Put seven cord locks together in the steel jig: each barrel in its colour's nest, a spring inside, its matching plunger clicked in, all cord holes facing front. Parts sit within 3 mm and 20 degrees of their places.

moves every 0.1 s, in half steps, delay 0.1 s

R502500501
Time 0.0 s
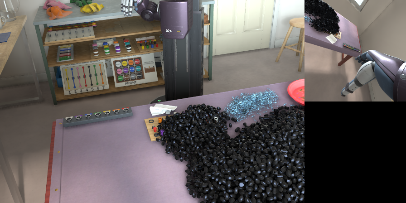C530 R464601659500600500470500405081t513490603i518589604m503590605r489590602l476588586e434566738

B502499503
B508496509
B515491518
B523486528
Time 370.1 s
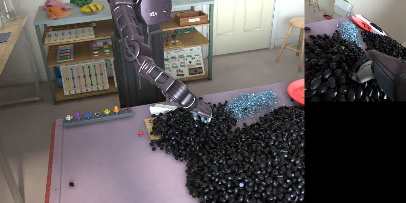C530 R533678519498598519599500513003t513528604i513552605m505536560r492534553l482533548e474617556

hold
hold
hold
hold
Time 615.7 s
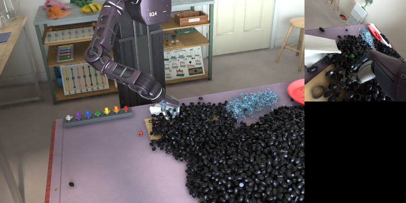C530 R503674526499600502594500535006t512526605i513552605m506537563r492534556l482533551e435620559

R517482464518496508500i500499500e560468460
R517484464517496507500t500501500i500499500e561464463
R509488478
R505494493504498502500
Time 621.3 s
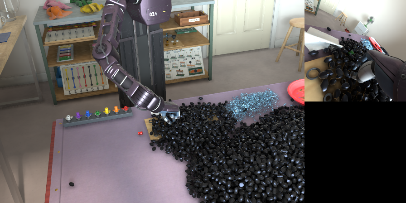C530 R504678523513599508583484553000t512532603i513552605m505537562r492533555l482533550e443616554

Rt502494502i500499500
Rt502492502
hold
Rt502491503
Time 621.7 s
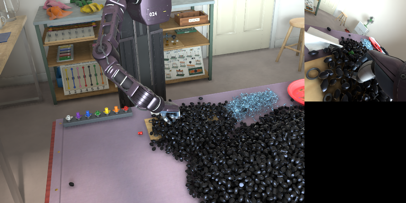C530 R504678523513599508583484553000t512531603i513551605m505537562r492534556l482533550e443616554

hold
Rt501491502
Rt501491502
R499504502
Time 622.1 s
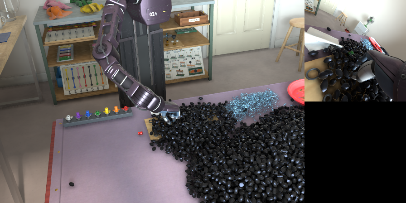C530 R504678523513599508583484553002t513529604i513551605m505537562r492534556l482533550e443616554

Rt501491502
hold
Rt501492501
hold
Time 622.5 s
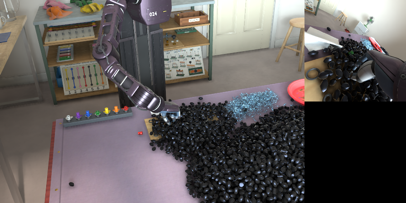C530 R504678523513599508583484553005t513527605i513551605m505537562r492534556l482533550e443616554

R499500502
R499494502
R499488502t501494500
R499482502t501496500
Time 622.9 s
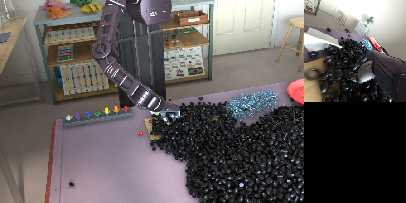C530 R504677523513599509583484553008t513523605i513551605m505537562r492534556l482533550e442616554

R505480498490492502500t500498500
R510482496480484507500t500501500
R517482496475478509500t499505500
R514484497476478510500t499506499
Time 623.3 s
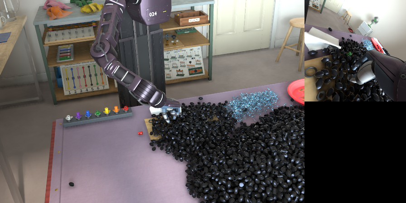C530 R505673522509600499578494562009t513523605i513551605m505537562r492534556l482533550e441614552

R510488498484484506500
R504496500
hold
hold
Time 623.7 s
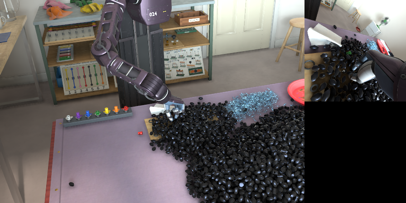C530 R506672521507599492574500567004t513527604i513551605m505537562r492534556l482533550e443612551

hold
hold
hold
hold
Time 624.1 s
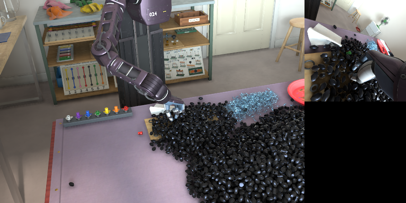C530 R506672521507599492574500567004t513527604i513551605m505537562r492534556l482533550e443612551

hold
hold
hold
hold
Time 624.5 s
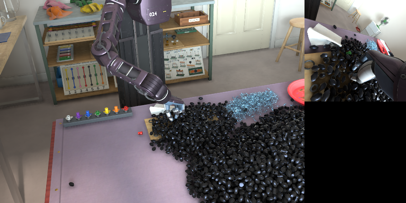C530 R506672521507599492574500567004t513527604i513551605m505537562r492534556l482533550e443612551

hold
hold
hold
hold
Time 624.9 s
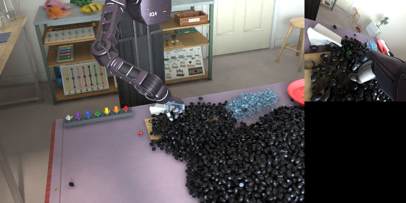C530 R506672521507599492574500567004t513527604i513551605m505537562r492534556l482533550e443612551

hold
hold
hold
hold
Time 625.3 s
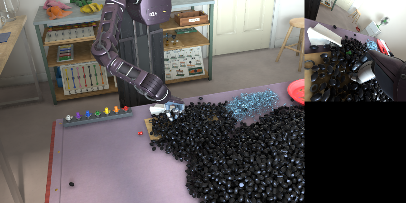C530 R506672521507599492574500567004t513527604i513551605m505537562r492534556l482533550e443612551

hold
hold
hold
hold
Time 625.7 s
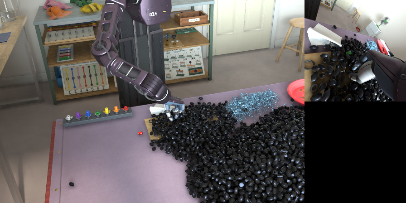C530 R506672521507599492574500567004t513527604i513551605m505537562r492534556l482533550e443612551

hold
hold
hold
hold
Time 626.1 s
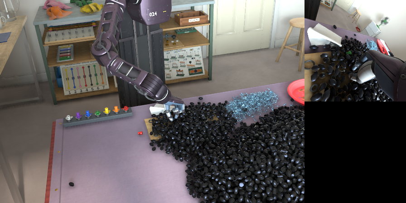C530 R506672521507599492574500567004t513527604i513551605m505537562r492534556l482533550e443612551

R498502506498486495500e500492496
R494506508497474492500t500501500i500498500m500500499r500500499l500500499
R490508509496468490500t500499500i500499500m501500500e504488491
R489510511498466490500t500502500i500498500m500500499e508488491
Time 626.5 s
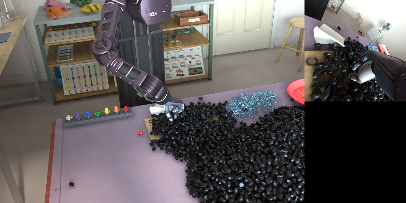C530 R505673522513599492563498577004t513527604i513550605m505537562r492534555l482533550e443611550

R490508509498466490500t500501500i500501500m500500501e510488491
R492510509498468490500i500501500r500500501l501500500e512490492
R495510507498480495500i500501500e509492495
R498510504e508496497
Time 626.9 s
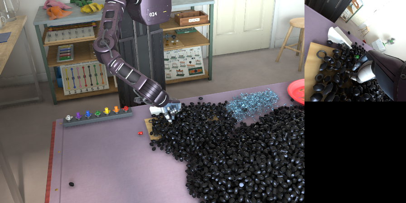C530 R504675523520598494546496589003t513528604i513550605m505537563r492533556l482533550e445609549

R501510503e507498499
R501510503500500500500e504498500
R499510502
R499510502
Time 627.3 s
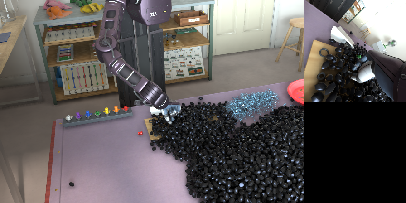C530 R504677524520598494546496589003t513528604i513550605m505537563r492533556l482533550e446609548

hold
hold
hold
hold
Ri499502501
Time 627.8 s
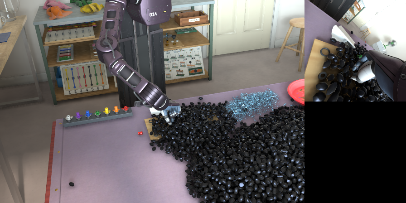C530 R504678524520598494546496589002t513528604i513549605m505537563r492533556l482533550e447609549

hold
Ri499503501
hold
hold
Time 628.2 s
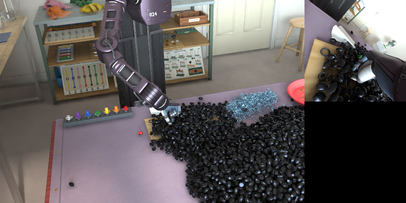C530 R504678524520598494546496589002t513528604i513549606m505537563r492533556l482533550e447609549

hold
Ri499503500
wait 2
R501504503
R502508501i499503501
hold
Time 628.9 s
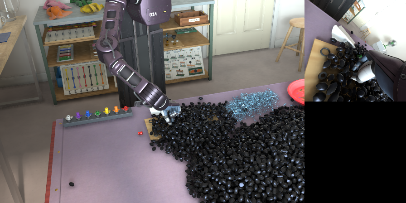C530 R504679523520598494546496589003t513528604i513550605m505537563r492533556l482533550e447609549

hold
hold
hold
hold
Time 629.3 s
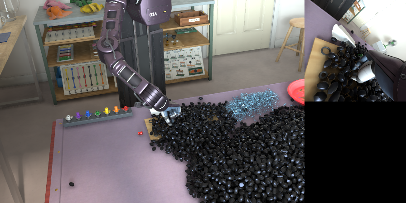C530 R504679523520598494546496589003t513528604i513551606m505537563r492533556l482533550e447609549

hold
R498500504
R497498503t500505500i501494500
R498498504
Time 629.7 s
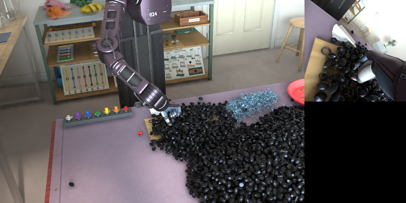C530 R503679523520598494546496589003t512529604i513551606m505537563r492533556l482533550e447609549

Ri501492499
Rt500501500
Rt501504499i501494498m500499499r500500499
Rm500499498r500500498l500500499
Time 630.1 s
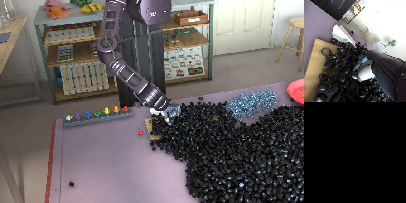C530 R503679524520598494546496589000t513530605i514546606m505537562r492533556l482533550e447609549

Rm500500497l500500498
Rr500500498
hold
hold
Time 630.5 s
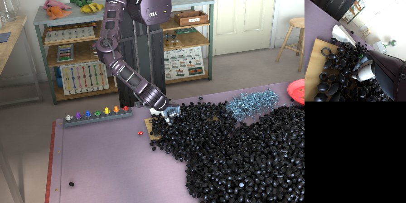C530 R503679524520598494546496589000t513531605i514546606m505537560r492533553l482533548e447609549

hold
hold
R499496502
R502492501
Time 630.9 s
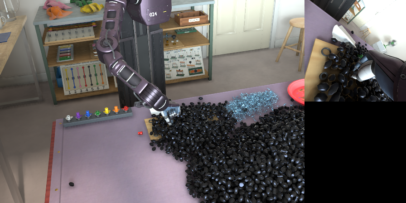C530 R503679524520598494546496589000t513531605i514546606m505537560r492533553l482533548e447609549

R504488500
R506486501
R506480501
R506474501e495480491
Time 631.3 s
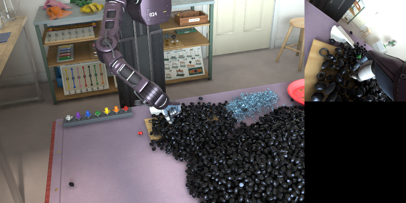C530 R504676523520598494546496589000t513531605i514545606m505537560r492533553l482533548e446608548

R504468500e492474488
R504466500e489476491
R502476501
hold
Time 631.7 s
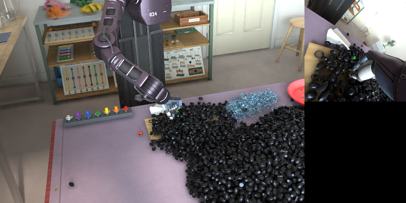C530 R505670523520598494546496589000t513531605i514545606m505537560r492533553l482533548e444604546

hold
hold
hold
hold
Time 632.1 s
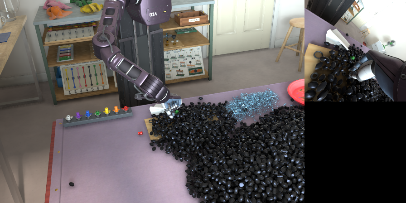C530 R505670523520598494546496589000t513531605i514545606m505537560r492533553l482533548e444604546

hold
hold
hold
hold
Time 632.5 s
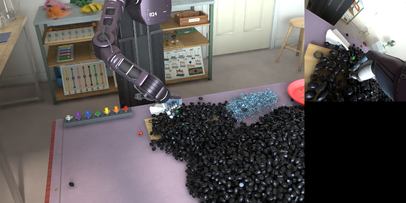C530 R505670523520598494546496589000t513531605i514545606m505537560r492533553l482533548e444604546

hold
hold
hold
hold
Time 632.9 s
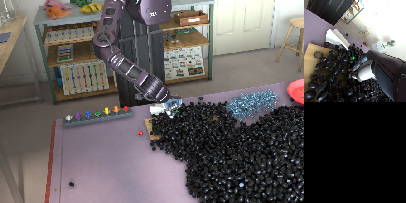C530 R505670523520598494546496589000t513531605i514545606m505537560r492533553l482533548e444604546

hold
hold
hold
hold
hold
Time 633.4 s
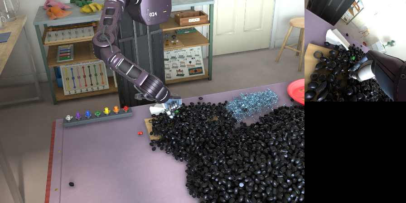C530 R505670523520598494546496589000t513531605i514545606m505537560r492533553l482533548e444604546

hold
hold
hold
hold
hold
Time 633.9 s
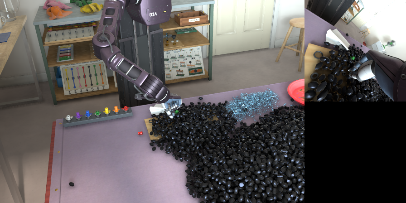C530 R505670523520598494546496589000t513531605i514545606m505537560r492533553l482533548e444604546

hold
hold
hold
R501488503
R500474504
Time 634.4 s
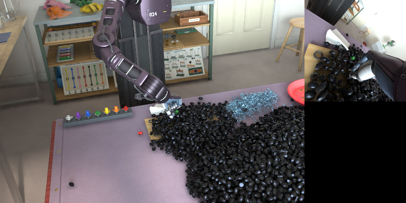C530 R505670523520598494546496589000t513531605i514545606m505537560r492533553l482533548e444604546

R497462503496506500500
R490458504491514501500
R476466510487522501500
R463476515484530502500
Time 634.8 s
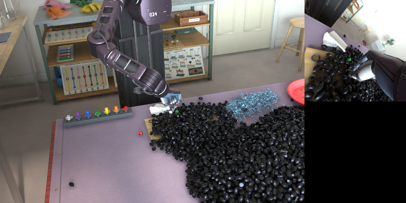C530 R504663523519597489551500586000t513531605i514545606m505537560r492533553l482533548e435599546

R455486518482534501500
R455492520480536500500
R455496518480536500500
R455498518480536500500
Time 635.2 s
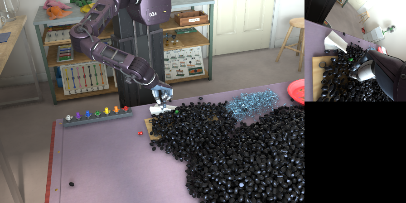C530 R494660526513595472570511570000t513531605i514545606m505537560r492533553l482533548e418594552

R454500517482534501500
R454500517482534501500
R456500516482534501500
R456500516480536500500
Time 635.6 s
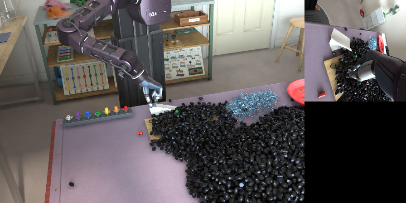C530 R485660528504590457585520549000t513531605i514545606m505537560r492533553l482533548e407590558

R456500516480536500500
R456500516480536500500
R456502516480534500500
R457502514480534502500
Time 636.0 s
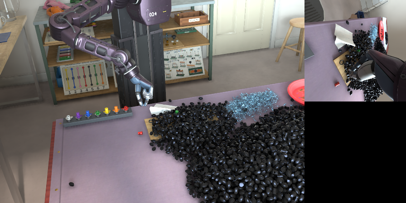C530 R475660531491584446594525524000t513531605i514545606m505537560r492533553l482533548e400587564

R457502514480536502500
R458500512480536502500
R458500512480536500500
R458500512480536500500
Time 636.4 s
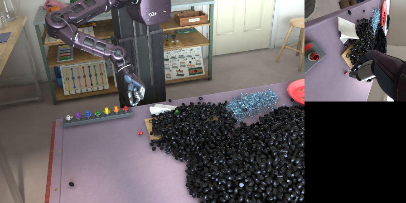C530 R465660534476576439596528497000t513531605i514545606m505537560r492533553l482533548e397586567

R458500512480536502500
R458500512480536502500
R457502514480536502500
R455502514480536502500
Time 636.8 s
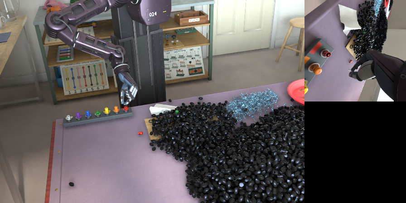C530 R456660536460567437592525469000t513531605i514545606m505537560r492533553l482533548e396588569

R457502514480536502500
R462502512482532501500
R481504509487522501500e494538525
R491502505493514501500e484548548
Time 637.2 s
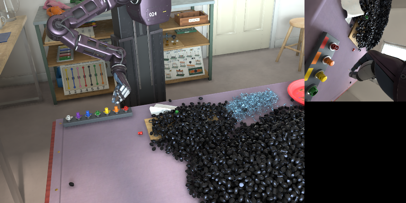C530 R447660539446559440582520446000t513531605i514545606m505537560r492533553l482533548e396593571

R485500505495512502500e476544562
R483498504495510502500e480534557
R483498504493510501500e486532553
R488500502493510501500e491532546
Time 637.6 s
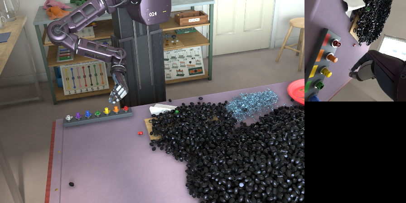C530 R444660540441556443577519439000t513531605i514545606m505537560r492533553l482533548e392601583

R490500502495510502500e494530541
R488500503495510502500e496532546
R478502506488518502500e498550575
R464504509482528501500e508568603
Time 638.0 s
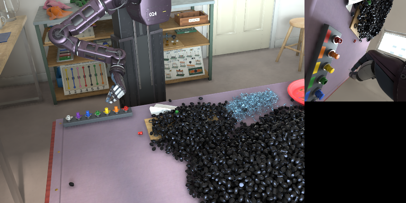C530 R441660540436554445572516432000t513531605i514545606m505537560r492533553l482533548e391609593

R456506512480536502500e520572611
R456508512480536502500e531566600
R461516510480536502500e544564590
R468526508482534501500e555564580
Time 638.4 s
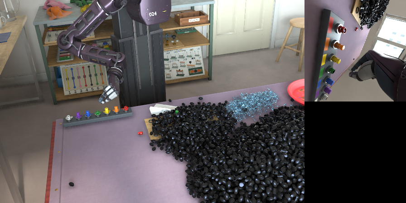C530 R432662543424546455553507416000t513531605i514545606m505537560r492533553l482533548e397622614

R482532506487524501500e556554563
R495534502493512501500e547540544
R502524501
R503510499
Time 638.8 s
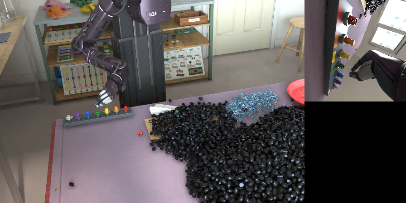C530 R428668544417543464540501408000t513531605i514545606m505537560r492533553l482533548e406631624

hold
hold
hold
hold
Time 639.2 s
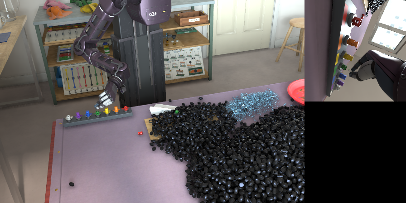C530 R428668544417543464540500409000t513531605i514545606m505537560r492533553l482533548e406631624

hold
R503500499
hold
R503500499
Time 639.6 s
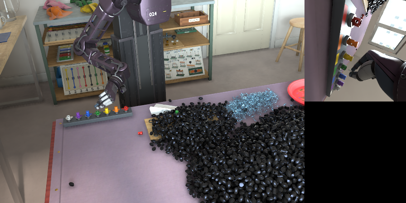C530 R428668544417543464540500409000t513531605i514545606m505537560r492533553l482533548e406631624

hold
hold
hold
R501506498e508504508
R499510497e514508513
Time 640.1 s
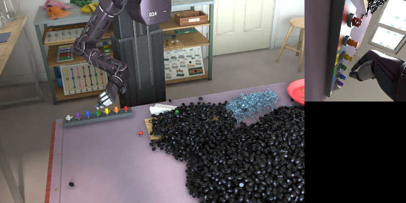C530 R428669544417543463540500409000t513531605i514545606m505537560r492533553l482533548e406631624

R501512498e515510515
R502510501e513510514
R502510501e514510513
R502508501e514508513
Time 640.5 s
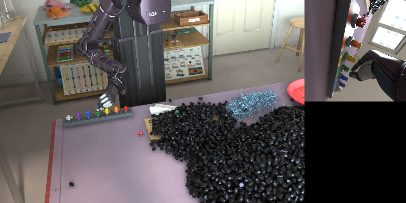C530 R428671543417543464540500408000t513531605i514545606m505537560r492533553l482533548e409633627

R502506501
Rt500503499i501496499r500501499
Rt500501500i500499500r500501500
Rt500499500i500501500r500499500
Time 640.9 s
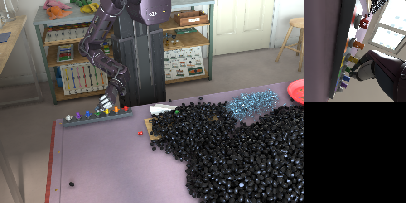C530 R428672543417543464540500409000t513531605i514546606m505537560r492534553l482533548e410634628

Rt500497500i499503500r500499500
Rt500495500i499505500
Rt500495499i499507499m500500501r500500501l500500501
Rt500497500i500505500m500500502
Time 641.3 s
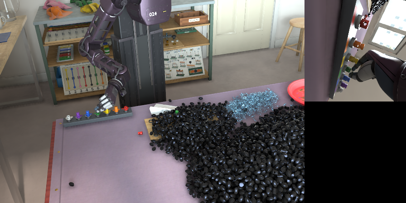C530 R427672543417543464540500409004t513527605i513549606m505537560r492533553l482533548e410634628

Rt500499500i500503500
Rt500501500r500500501l500500501
Rm500500501l500500501
Rl500500501
Rr500501501
hold
